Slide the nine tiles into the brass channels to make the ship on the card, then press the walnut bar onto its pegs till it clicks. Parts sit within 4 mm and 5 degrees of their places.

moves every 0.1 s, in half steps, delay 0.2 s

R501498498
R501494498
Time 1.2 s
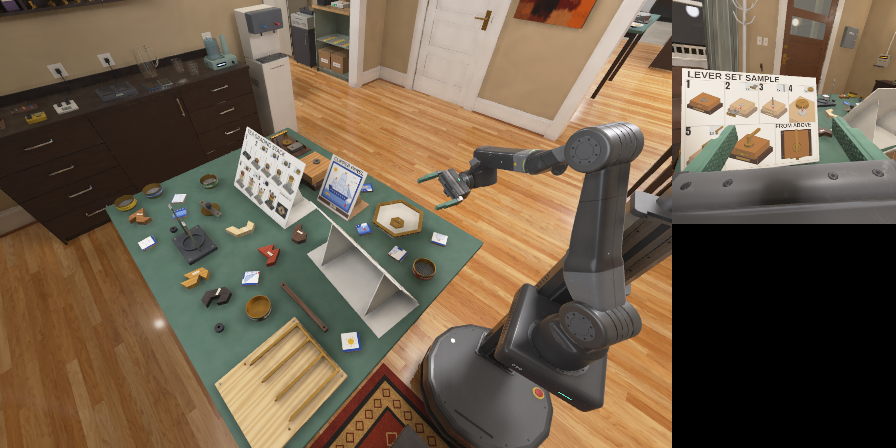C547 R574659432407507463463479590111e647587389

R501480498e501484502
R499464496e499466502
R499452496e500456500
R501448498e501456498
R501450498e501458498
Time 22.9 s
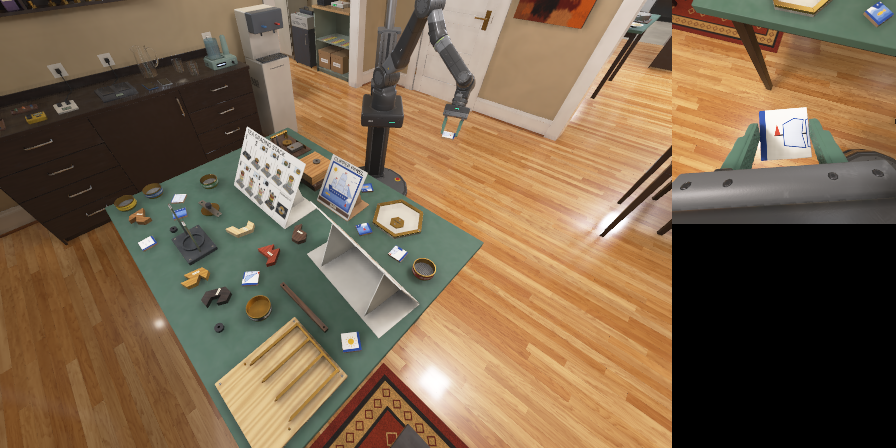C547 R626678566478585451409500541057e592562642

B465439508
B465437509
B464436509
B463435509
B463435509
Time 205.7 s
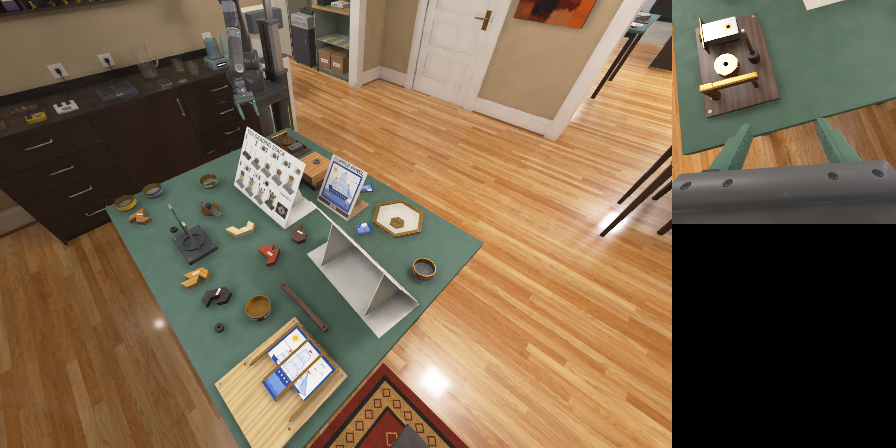C547 R374692640532582452416500445075e359559709

B458519490
B462517491
B466515491
B470514492
B474512494
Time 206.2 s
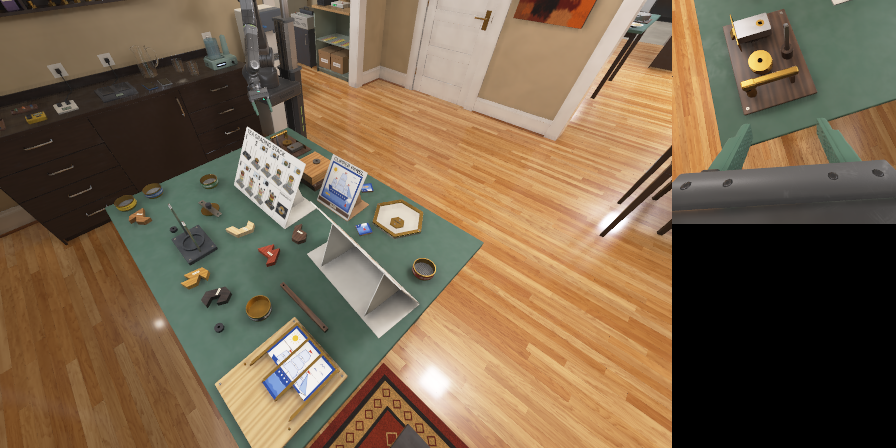C547 R390692651530582450414500448075e378559721

B479510495
B483507496
B487505497
B492504498
hold
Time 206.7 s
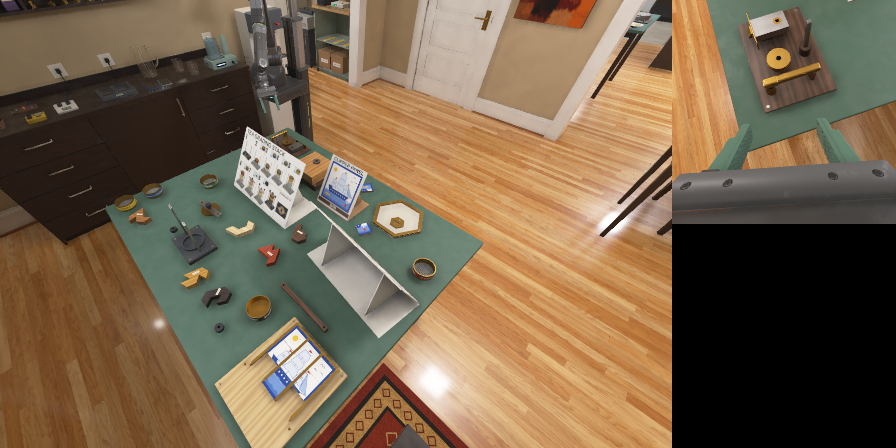C547 R399692657529582450413500450075e387559726

B499502499
B497506497
B494511495
B492516493
B490520491
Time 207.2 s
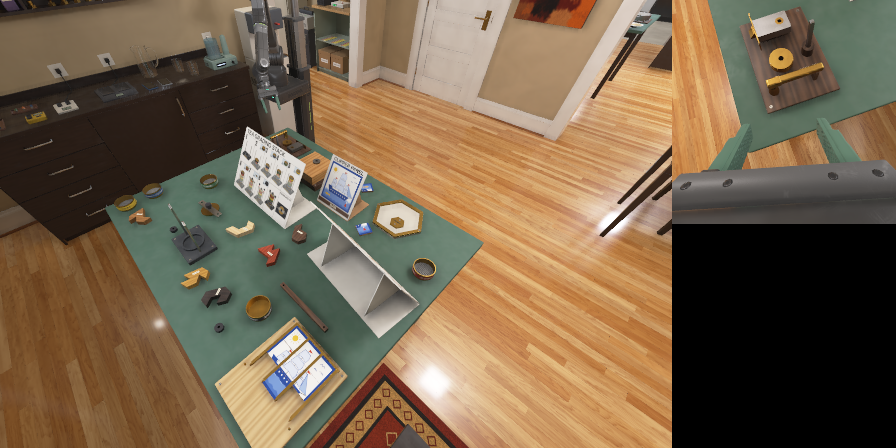C547 R400692656529581450413500451075e390559726

B488525489
B486530487
B484534484
B482538482
B481542481
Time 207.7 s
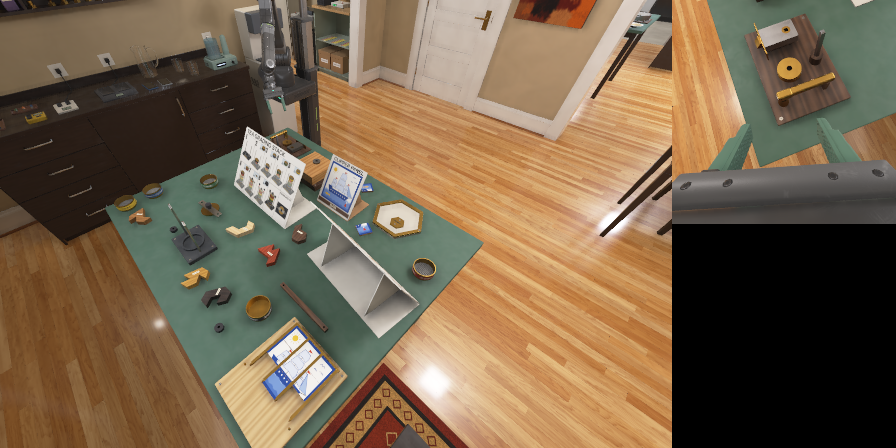C547 R410692652526582448411500455075e403559722

B479546480
B477549478
B475552477
B474555475
B473558474
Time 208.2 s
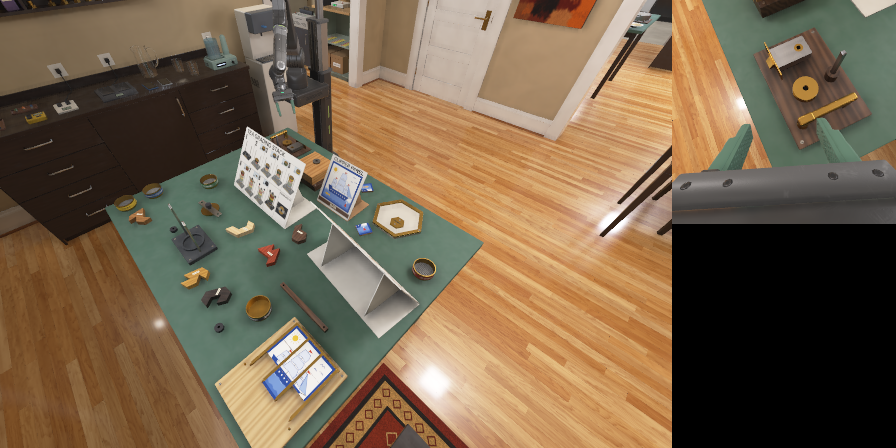C547 R426692644522582446408500462075e424559714

B473561473
B472563472
B470564471
B469566471
B469567470
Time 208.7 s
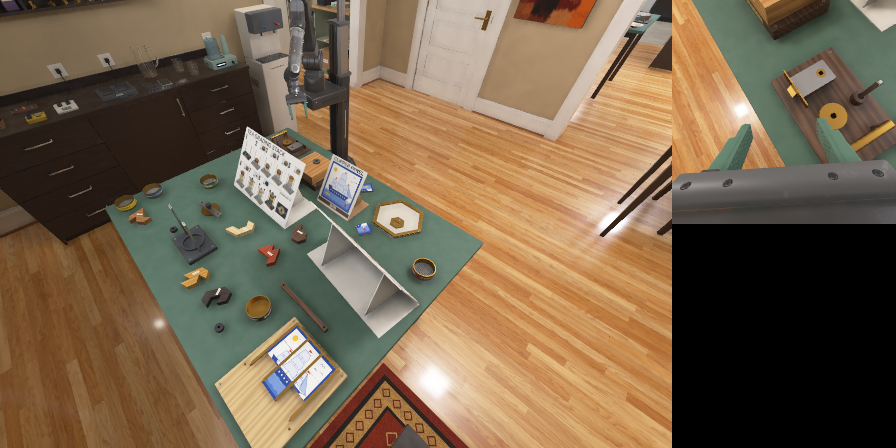C547 R445692631516582444404500472075e451559701

B470568470
B469568470
B469568469
B469567469
B470567470
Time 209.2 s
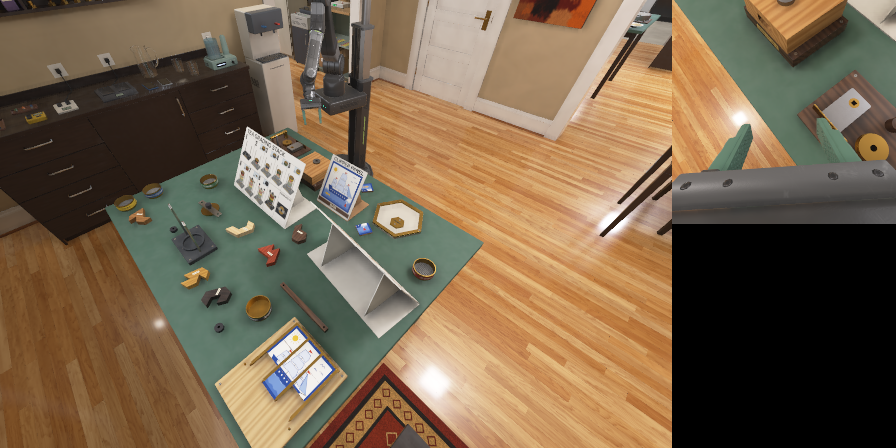C547 R466692614510582443401500483075e479559684

B470566471
B470565471
B471563472
B472561473
B473558474
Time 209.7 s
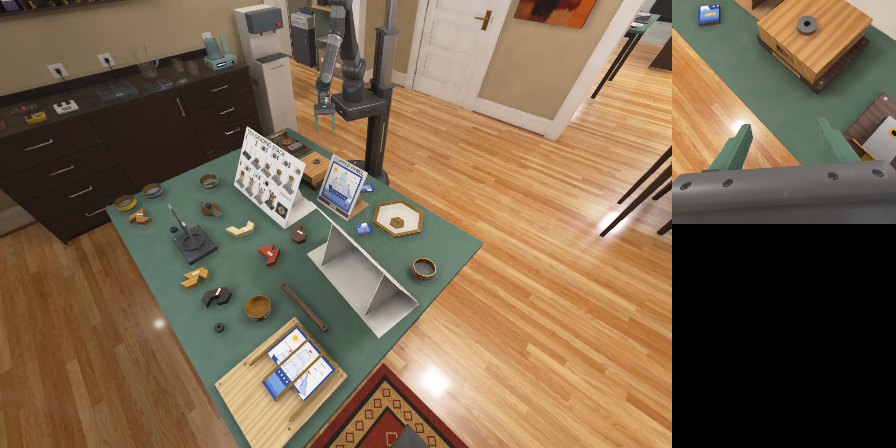C547 R483692596503582442400500494075e504559664

B474556475
B475553476
B477550477
B479546479
B480543481
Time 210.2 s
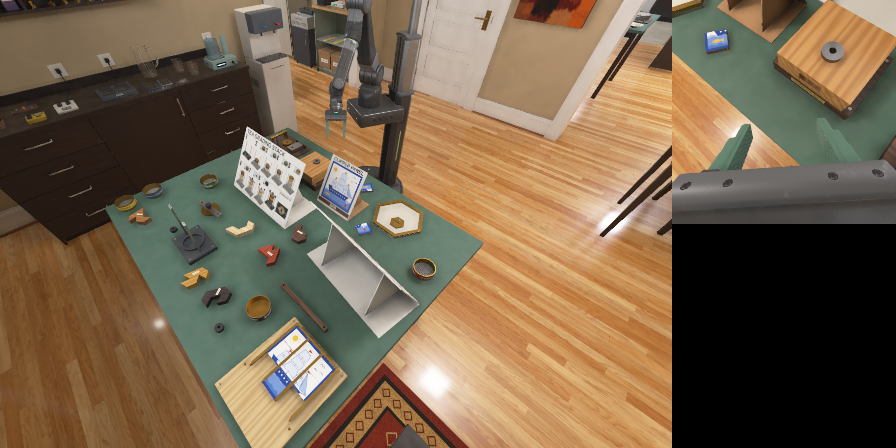C547 R496692580498582442400500503075e523559645

B481539483
B483535484
B486530486
B488526488
B490521491
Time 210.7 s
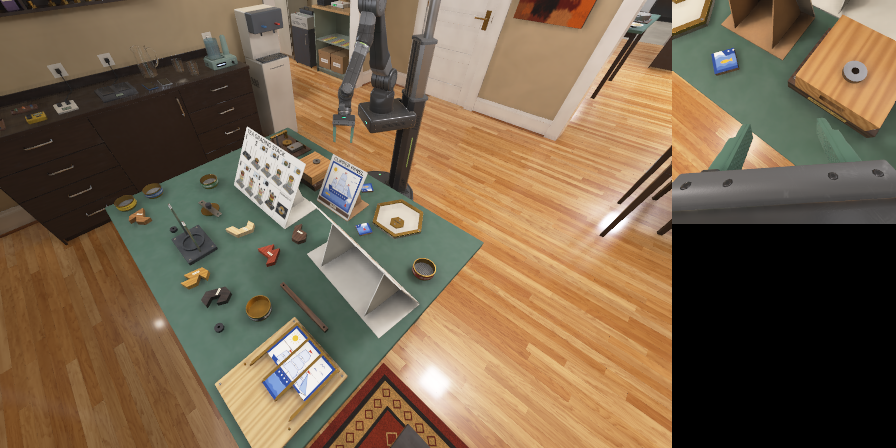C547 R504692568494582442400500510075e535559631

B492517493
B494512495
B496507496
hold
hold
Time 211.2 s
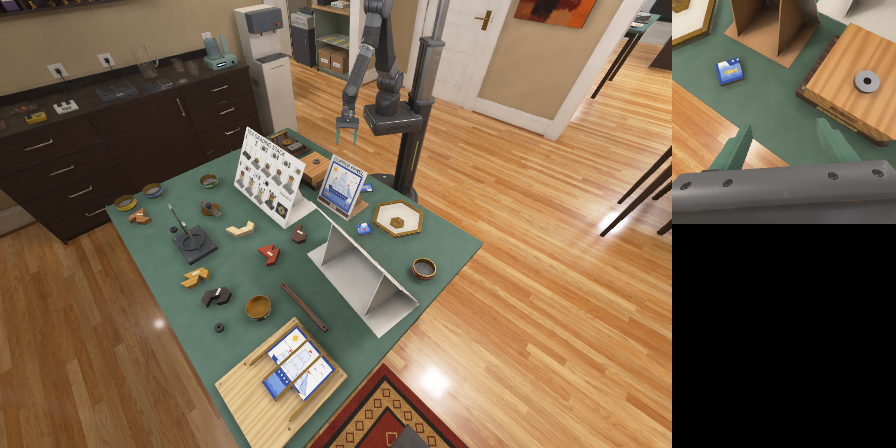C547 R507692563493582443401500512075e540559625

hold
hold
R505500496
R522510470500494500500
R542524437500488500500
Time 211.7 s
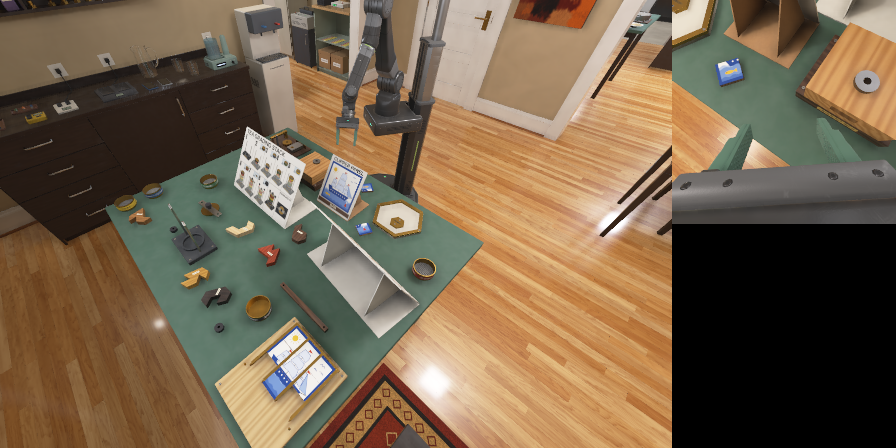C547 R507692563493582443401500512075e540559625

R559534412500484500500
R566538400500480500500
R569538396500480500500
R567536401500482500500
R556530420500484500500
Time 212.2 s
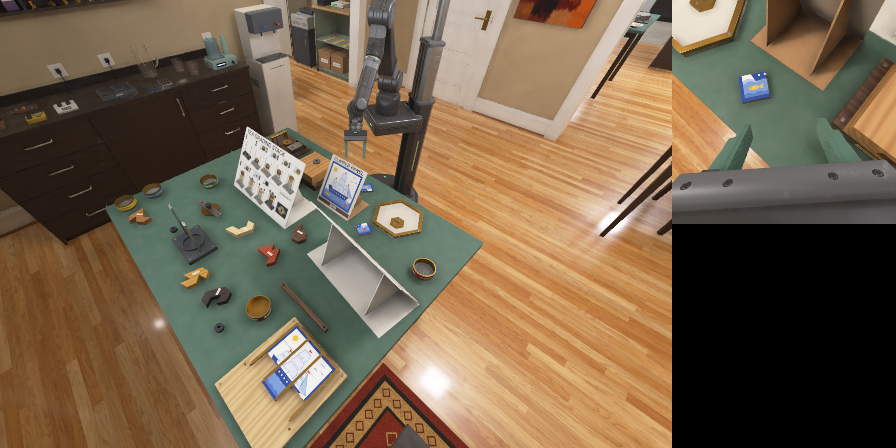C547 R522702539502582443400500497075e545568607

R539520441500488500500
R519508469
R507502492
R501498502
hold
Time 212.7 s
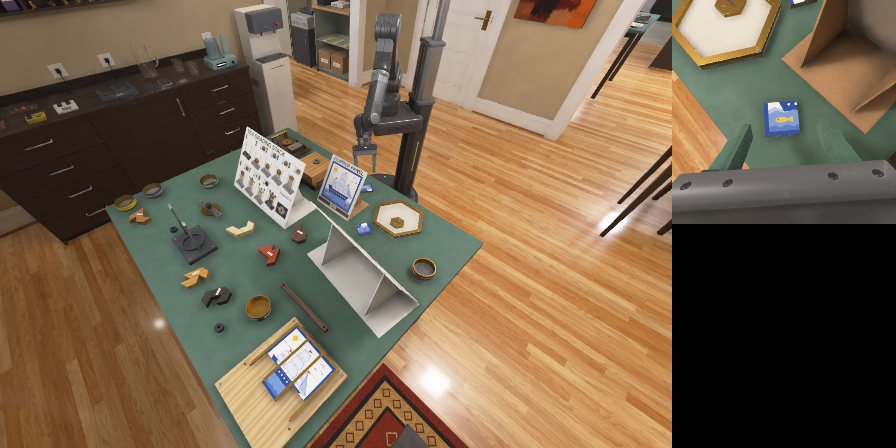C547 R531707525506582444401500489075e549575597

R502502499
R506526484
R510552469
R510560469500498500500
R508554479
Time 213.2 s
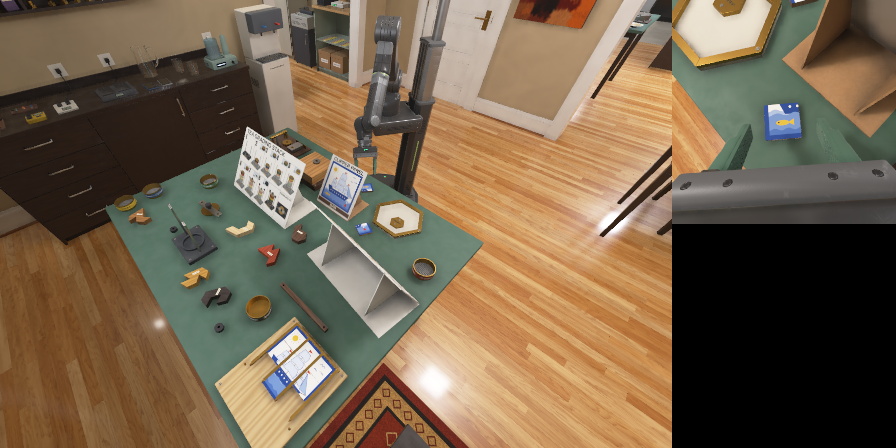C547 R532713522506582444401500489075e549580592

R506544489
R503538492
R501522497
hold
hold
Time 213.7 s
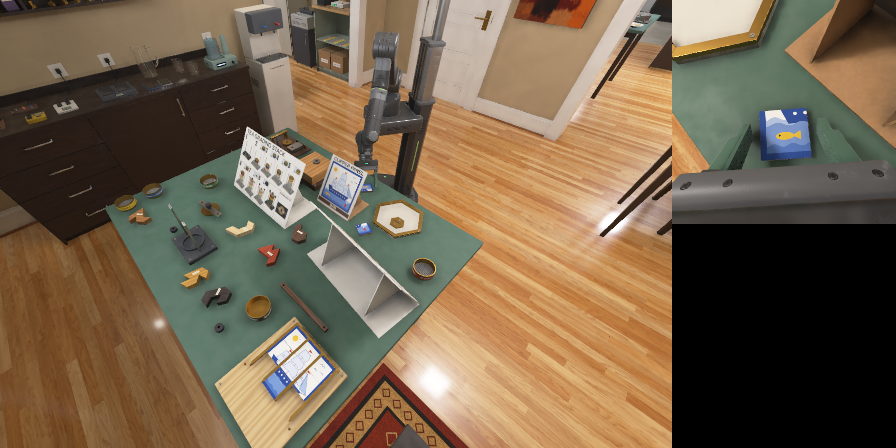C547 R533724517507582444401500488075e547589585

hold
hold
R501498502500500500476
hold
hold
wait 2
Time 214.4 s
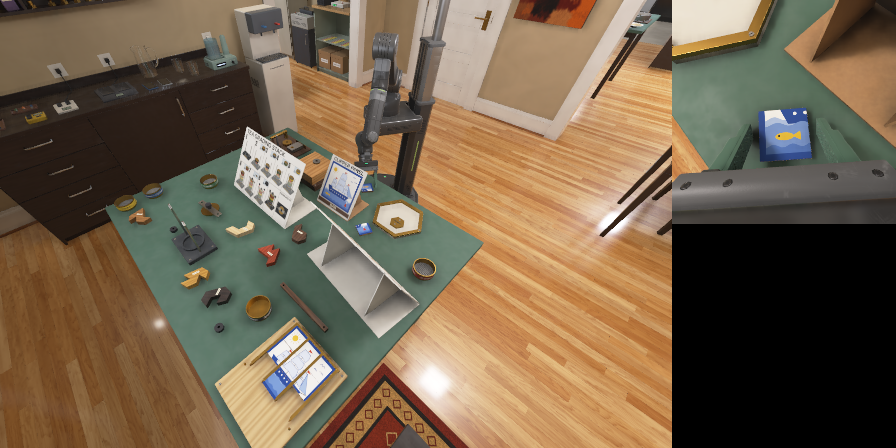C547 R533724517507582444401500488058e547589585

hold
R501482502498500501492
R501452502
R498428510500500500500
R491416519
R481414535
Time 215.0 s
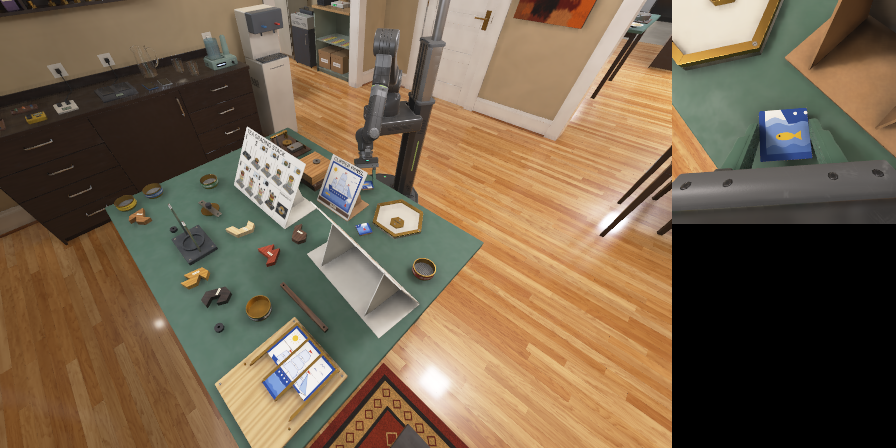C547 R533715518507582443401500488057e549583590

R471416553500498500500
R465418564
R462420570500498500500
R462422570500498500500
R463424567
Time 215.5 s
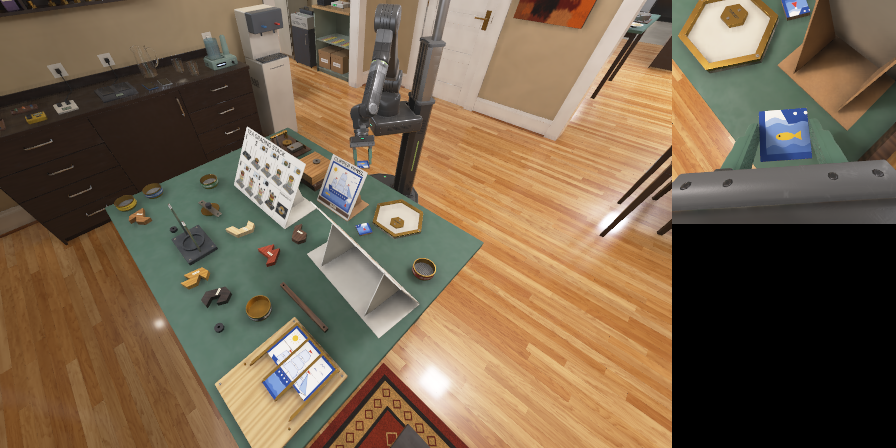C547 R525693532507582443401500487057e548566609

R468434561500498500500
R476448548
R485468529
R493486514
hold
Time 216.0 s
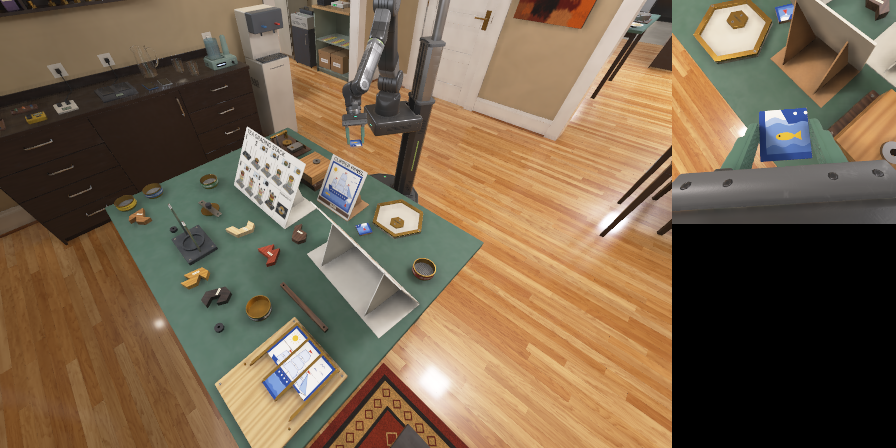C547 R518678546508582443401500485057e549556626

hold
hold
B500499500
B502496502
B504491505
R499498503 B507485507
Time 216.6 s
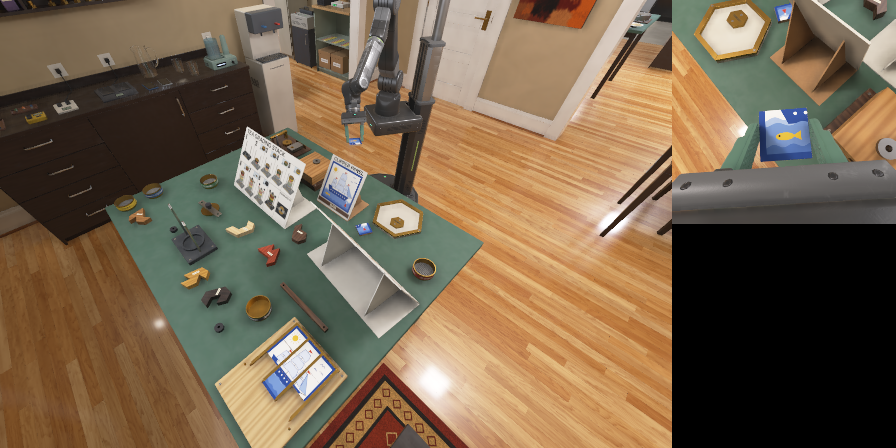C547 R518677546508582443401500485057e549556627

B509480509
B511476511
B513472513
B515468515
B517463518
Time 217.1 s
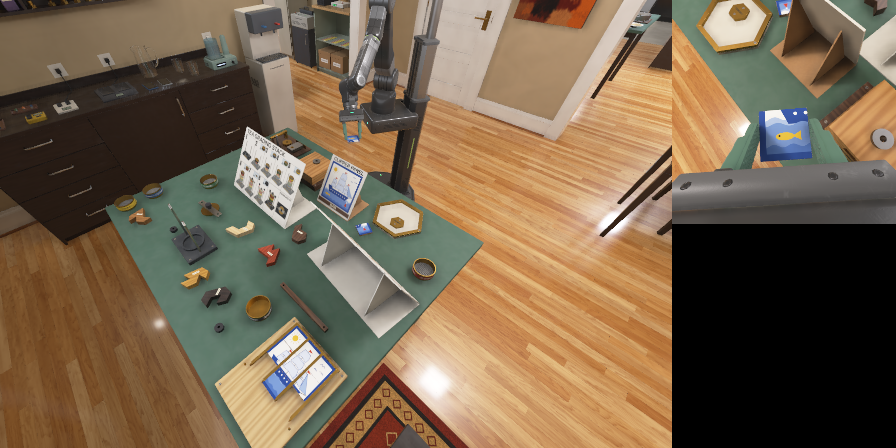C547 R514677554510582444402500482057e543556635

B519459520
B521455521
B522452523
B524449525
B526446526
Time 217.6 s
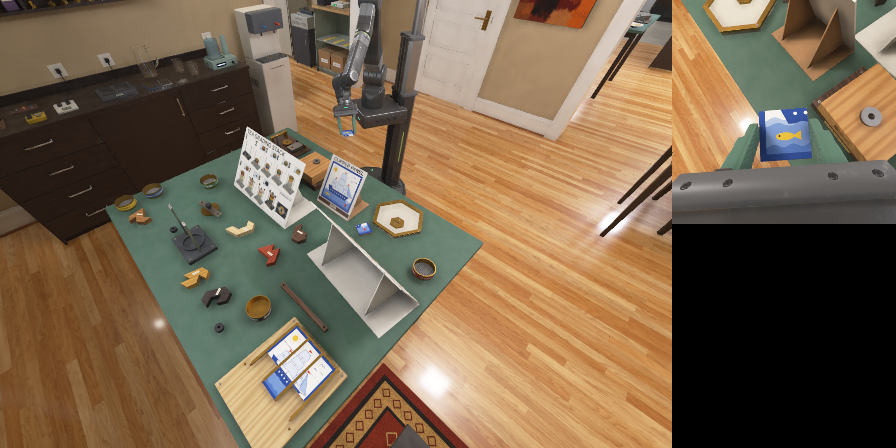C547 R508677568515582445403500474057e530556652

B527443527
B528440528
B529438530
B531436531
B531435531
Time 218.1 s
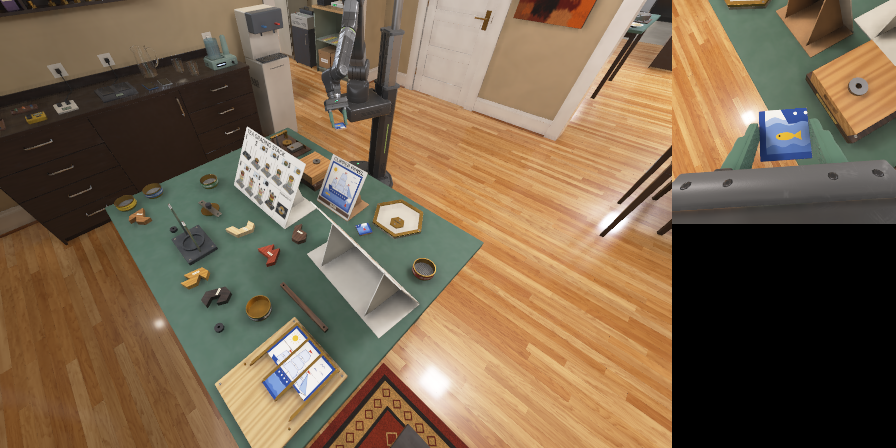C547 R497677587520582446407500464057e510556673

B532434531
B532433532
B532432533
B532433532
B532433532
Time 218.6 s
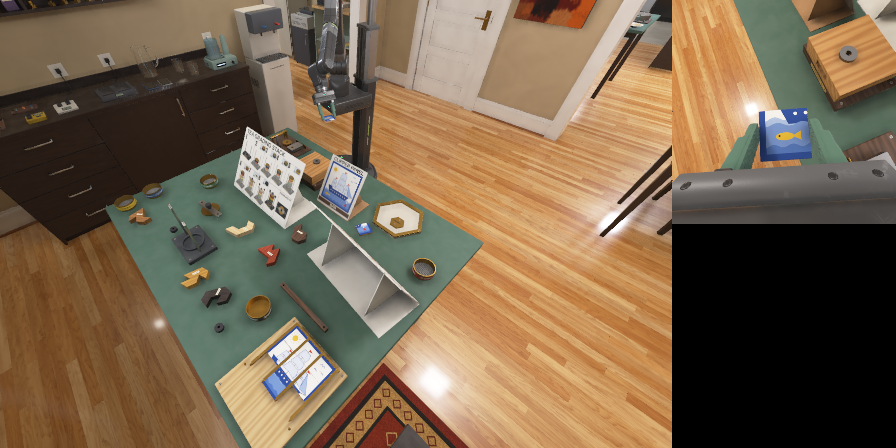C547 R482677608527582449412500453057e485556694

B532434532
B532434532
B531436531
B530437530
B528439528
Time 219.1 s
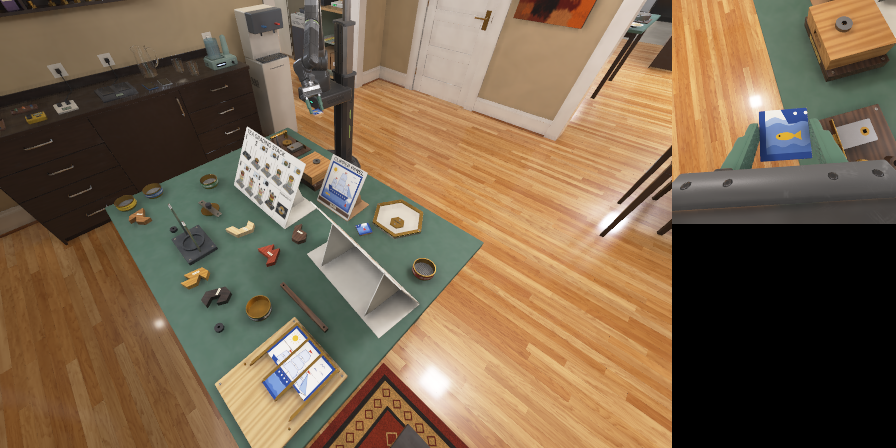C547 R464677626533582453418500443057e457556712

B527442527
B526445527
B525447526
B524450524
B522454522
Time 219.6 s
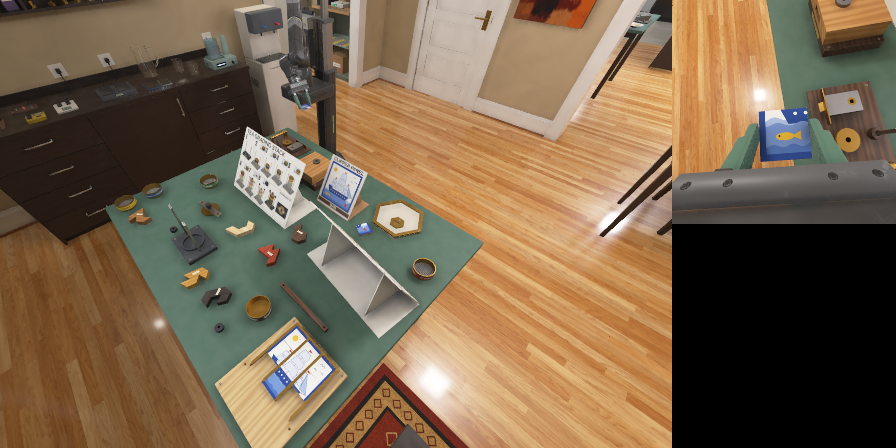C547 R447677640537582456424500435057e431556725

B520458520
B518462518
B516466516
B513470514
B511474512
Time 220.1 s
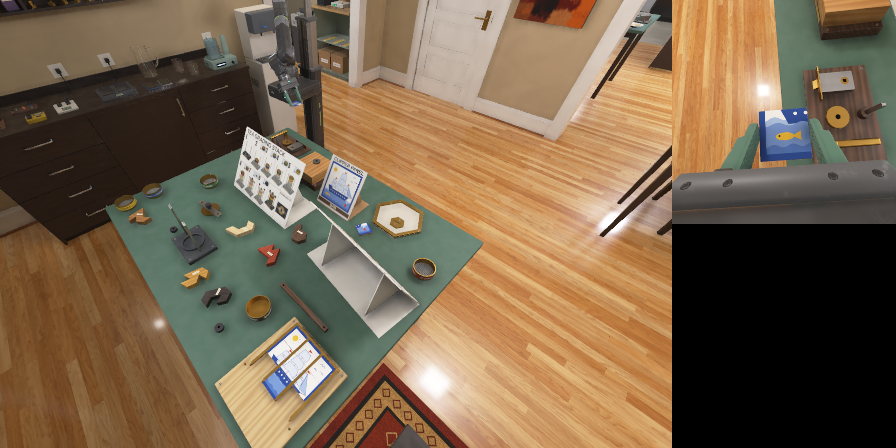C547 R434677649540582459429500429057e412556732

B509479510
B508484508
B505488506
B503493503
hold
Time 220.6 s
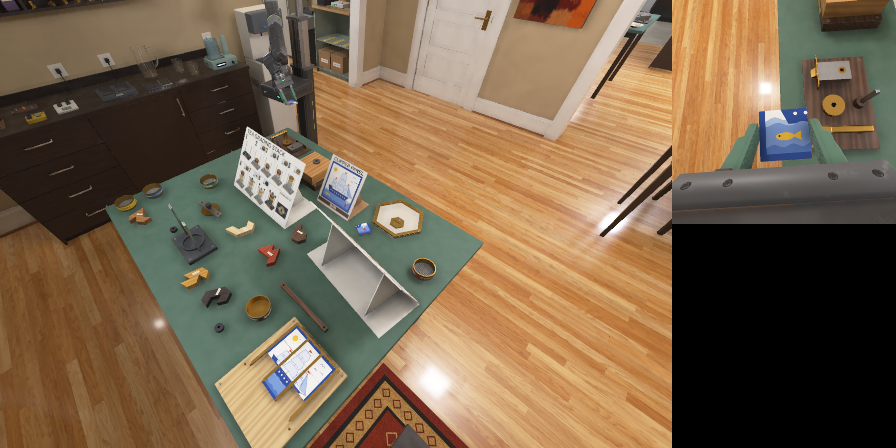C547 R428677653542582461432500427057e403556735

B503499501
B508497502
B513494503
B517491504
B522489505
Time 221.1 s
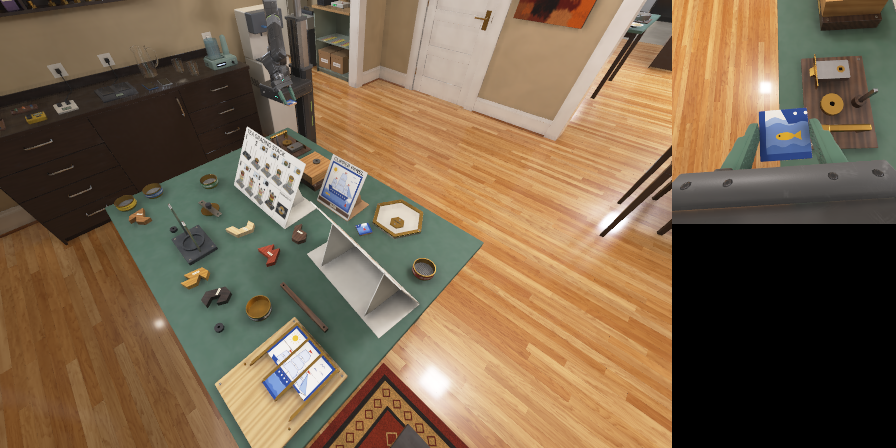C547 R426677652542582461432500426057e400556734

B526488506
B530486507
B534484508
B538482509
B542480510
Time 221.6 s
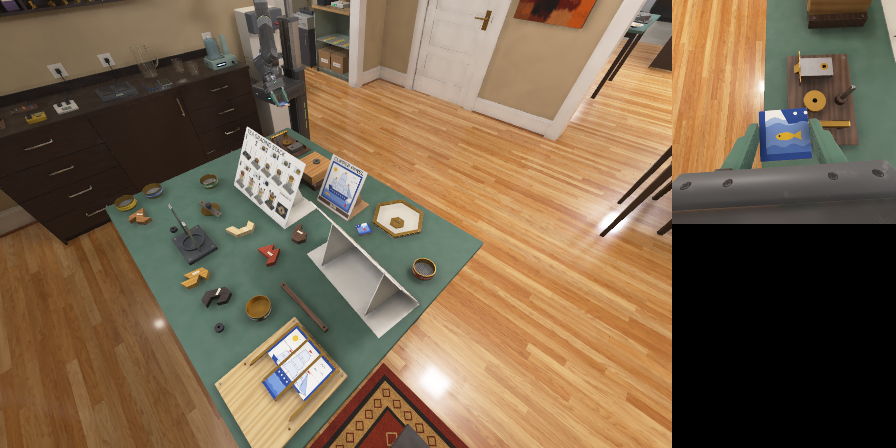C547 R415677645543582462434500425057e386556727

B546478511
B549477512
B552476512
B555475513
B558473513
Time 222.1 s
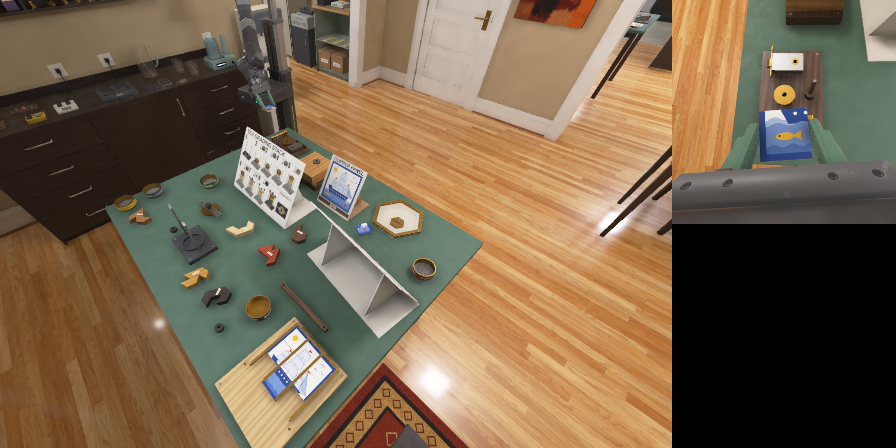C547 R396677633545582464437500422057e364556713

B560472514
B562471515
B564470515
B565469515
B566469516
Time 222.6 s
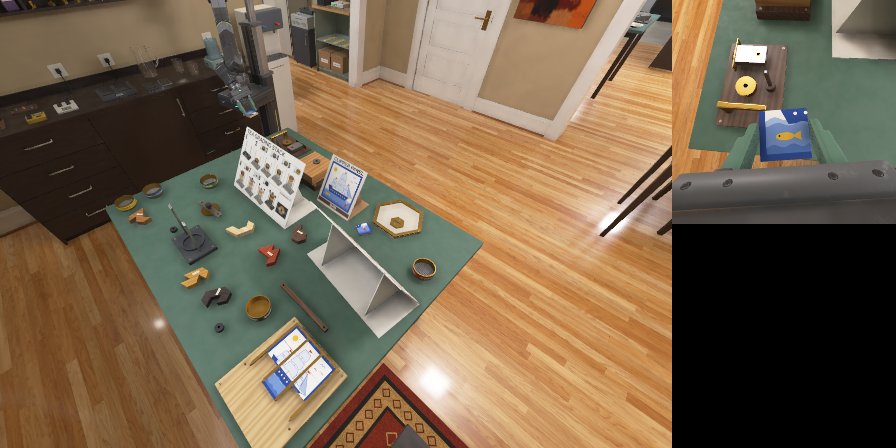C547 R372677616546582466442500419057e337556694

B567469516
B568469516
B568469516
B568469516
B567468516
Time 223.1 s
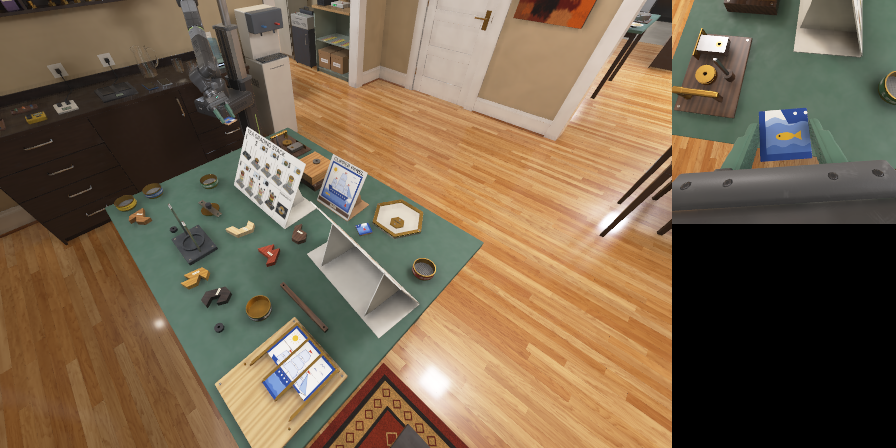C547 R348677596548582469447500415057e307556672

B567469516
B566470515
B564470515
B562471515
B560472514
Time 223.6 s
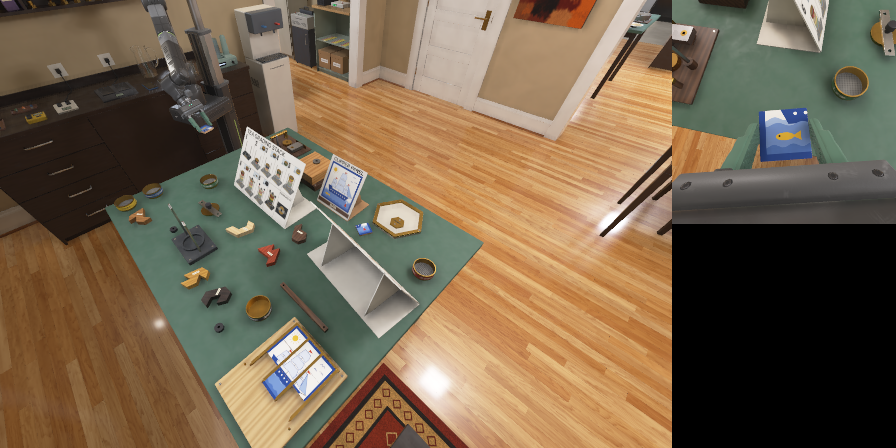C547 R324677574550582472452500412057e280556648

B558473513
B556474513
B553475513
B549476512
B546478511
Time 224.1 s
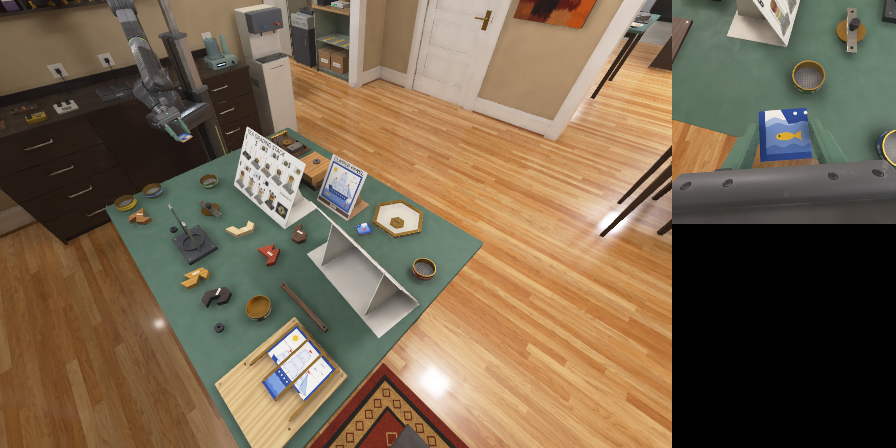C547 R305677554551582475456500410057e257556626

B543480510
B539482509
B535484508
B531485507
B527487507
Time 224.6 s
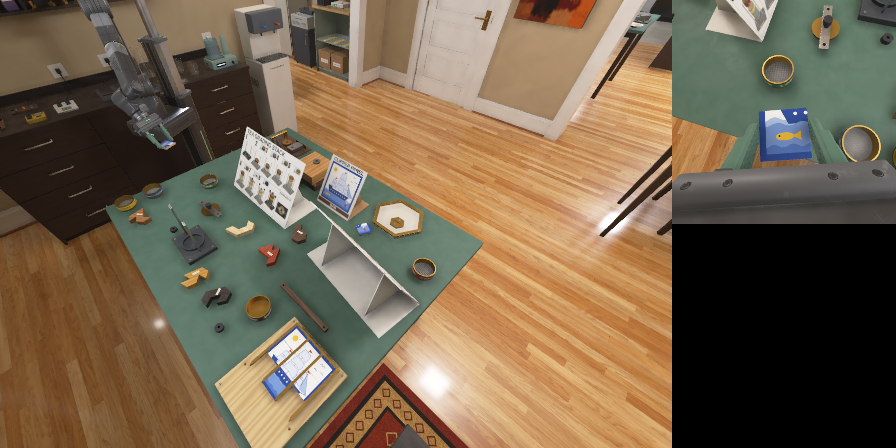C547 R292677540552582477460500409057e241556609

B522489506
B518492504
B514494503
B509496502
B504498501
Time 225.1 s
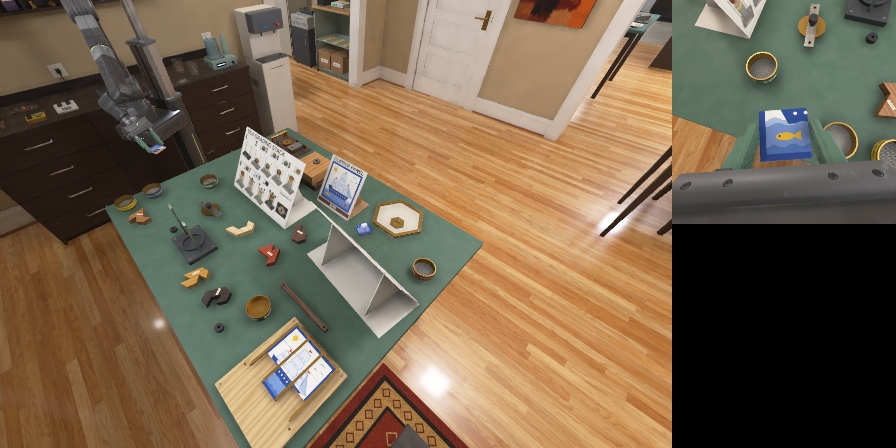C547 R286677532553582478461500408057e233556600

B502498501
B504497503
B509494505
B514491507
B519488510
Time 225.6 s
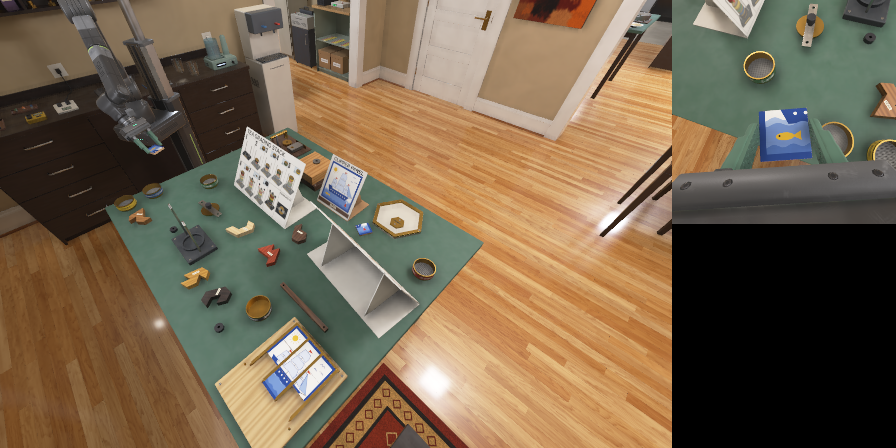C547 R284677531553582478462500407057e231556598

B523486513
B527483515
B531481517
B535479520
B538476522
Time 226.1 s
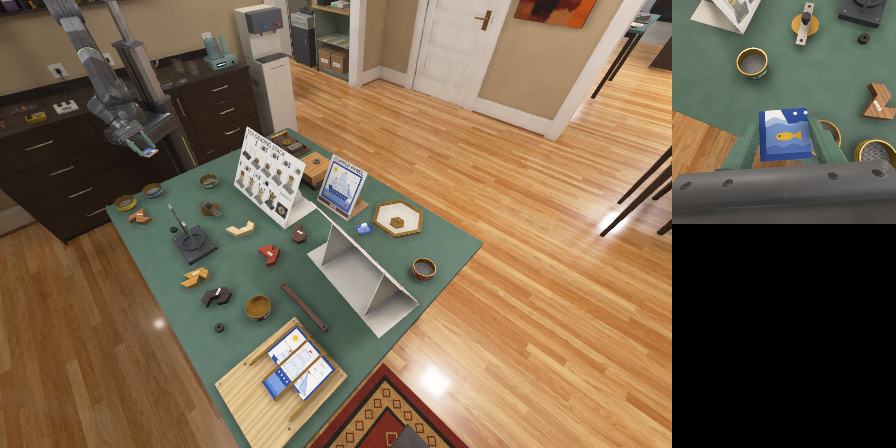C547 R279677524554582481467500406057e222556589

B542474524
B545472525
B549471527
B552469529
B554467530
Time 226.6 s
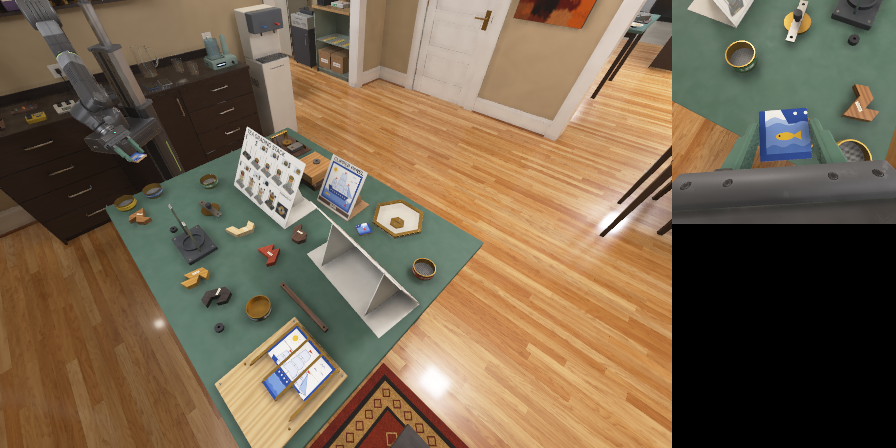C547 R270677513556582486476500403057e208556572

B556466531
B558465533
B560464534
B562463534
B563462535
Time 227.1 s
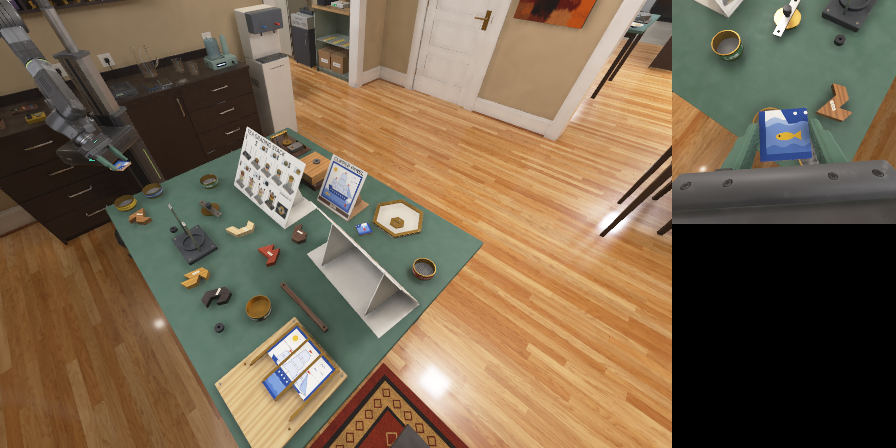C547 R260677496557582493488500401057e191556548

B564462536
B564462536
B564462535
B564462535
B563462535
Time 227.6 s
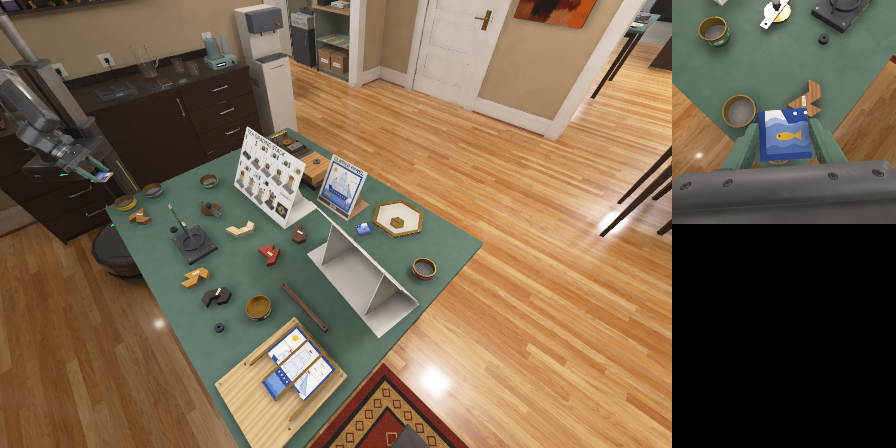C547 R252677476557582500501500400057e176556518

B562462535
B561463534
B560464534
B558465533
B556466531
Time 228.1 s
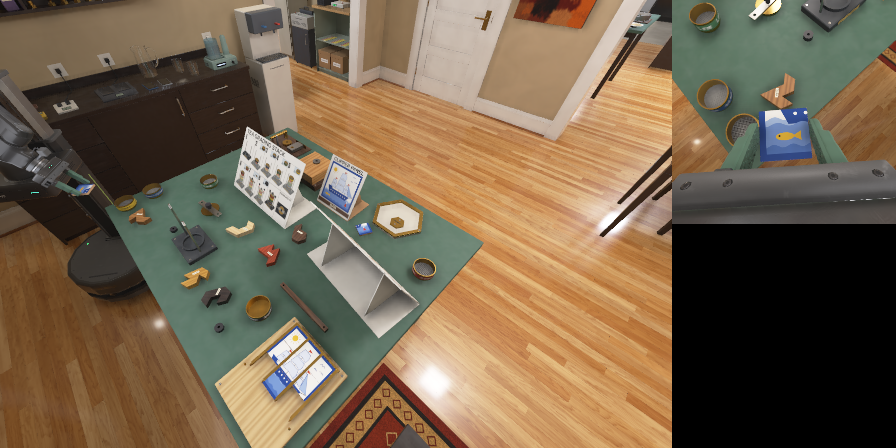C547 R246677456557582508514500401057e166556488

B554468529
B551470528
B547471527
B544473525
B541475523
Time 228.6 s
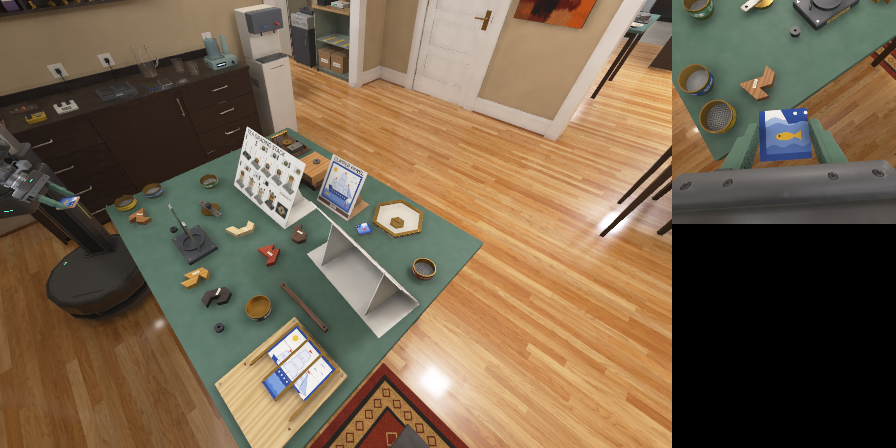C547 R243677438555582514525500403057e160556461

B538477521
B534479519
B530481517
B525484514
B521487512
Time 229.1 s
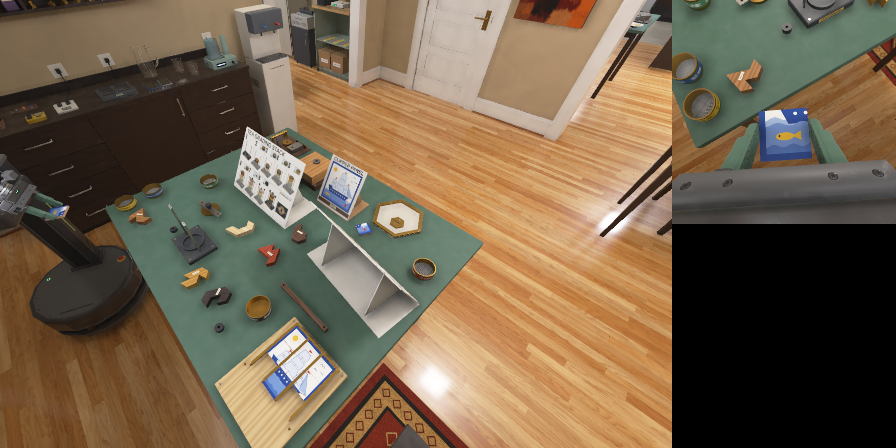C547 R242677426554582519532500405057e158556443

B517489510
B513492507
B508495504
hold
B502500501
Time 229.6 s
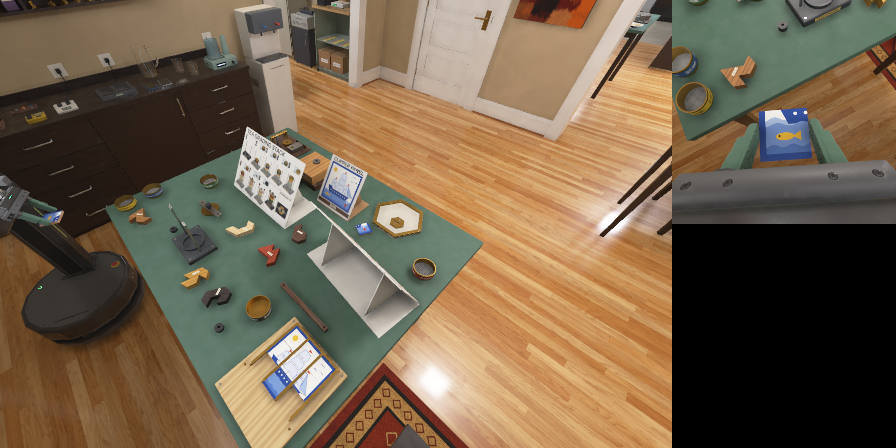C547 R242677421554582520536500407057e157556434

B505501502
B510502503
B515502503
B520503504
B524504505
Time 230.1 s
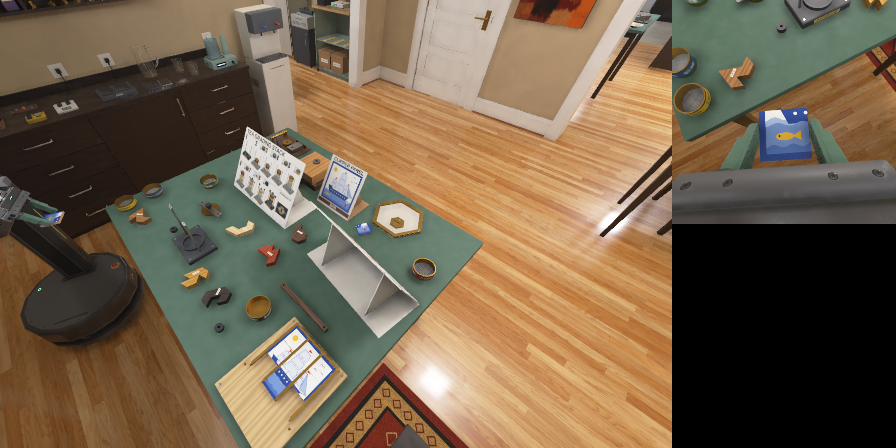C547 R245677419553582521536500407057e160556431

B528506506
B532506507
B537507509
B541508510
B544508510
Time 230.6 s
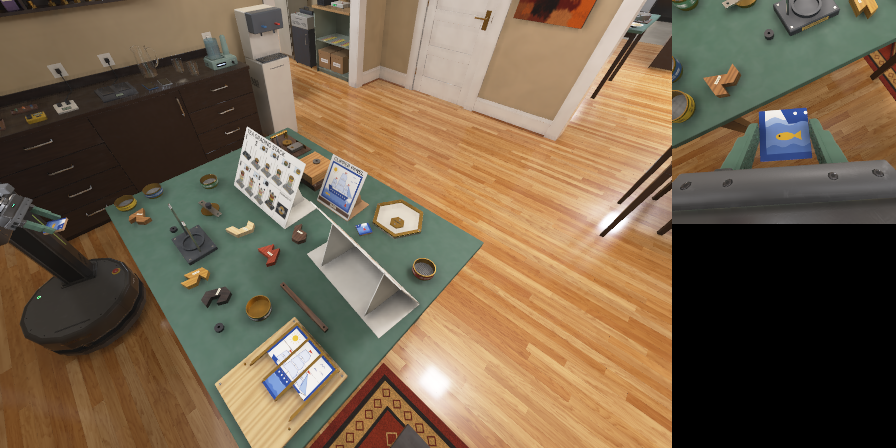C547 R255677409553582522539500408057e170556420

B548509510
B551510511
B555510512
B558510513
B560511514
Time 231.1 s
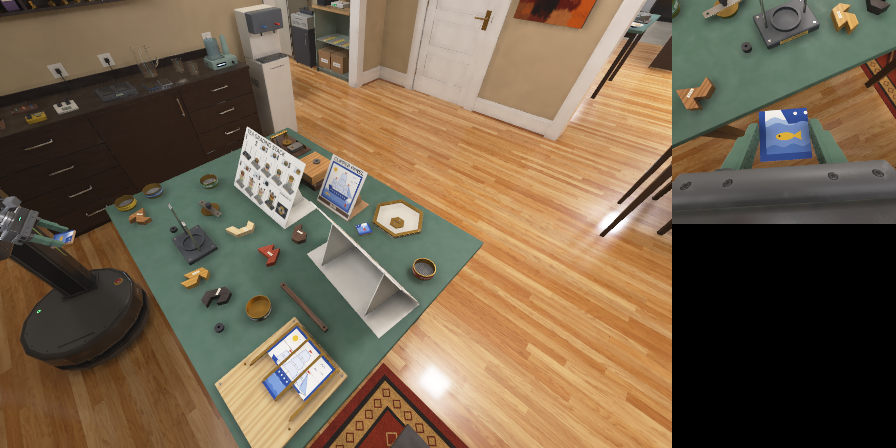C547 R274677394552582524542500409057e188556401

B563512514
B565513515
B567513515
B569513515
B571514516
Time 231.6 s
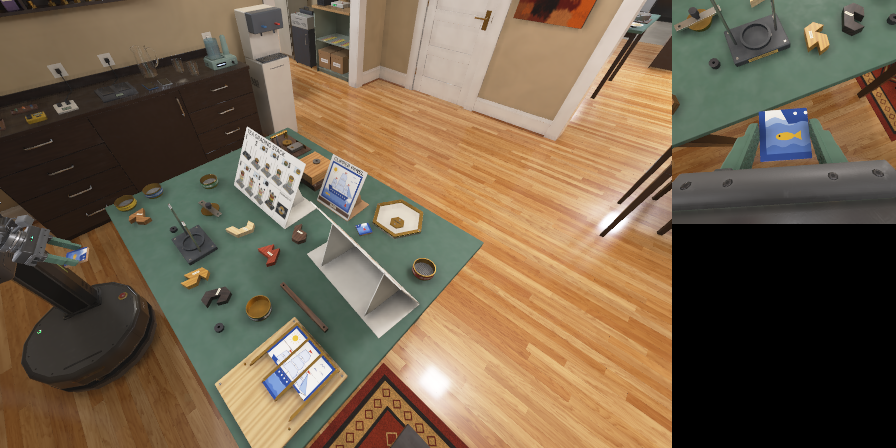C547 R298677375551582527547500412057e212556378

B572514517
B573514517
B574514516
B574515516
B574515517
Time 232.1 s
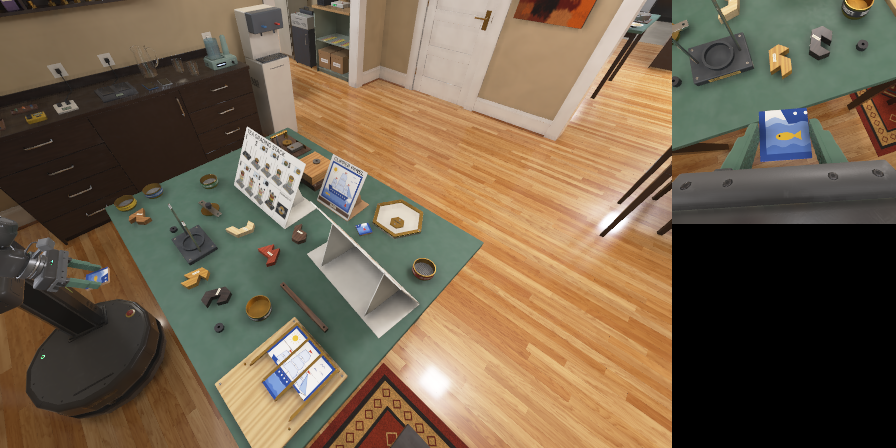C547 R328677355549582530553500415057e241556353

B574514517
B573514516
B572514516
B572514516
B571513516
